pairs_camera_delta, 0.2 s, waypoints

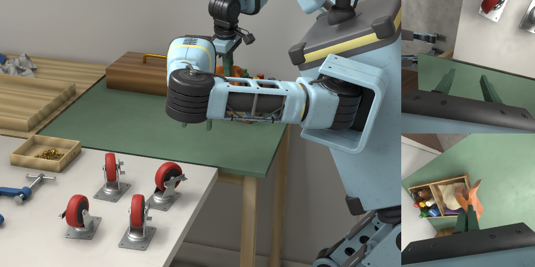R 84 -188 2015, 8 80 59, -45 56 -70, 3. L -10 -26 1773, -1 90 44, -96 -13 23, 58. Base. Camera 1748, 1 -90 -44

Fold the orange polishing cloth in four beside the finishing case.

R: position x=+14 y=-15 z=+27 rotation rx=+5.5 ry=+2.4 rz=-2.3 grip=-3 | L: position x=+0 y=+1 z=+0 rotation rx=+0.0 ry=+0.2 rz=+0.6 | base forward=+0 left=+0 turn_left=+0.0
